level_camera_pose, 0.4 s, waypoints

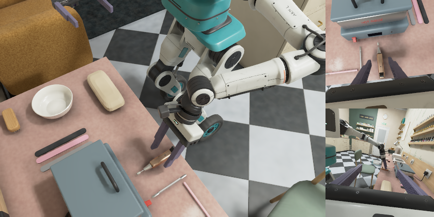R -236 558 766, 66 11 -74, -74 -6 -67, 128. L 0 744 337, -37 89 -26, -56 0 83, 62. Camera 791, 0 83 56, 100 0 0
R441640442566511426426494433128 L500686334463589474444500583062

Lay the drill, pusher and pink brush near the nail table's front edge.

R441640441 L500688334463589474444500583050
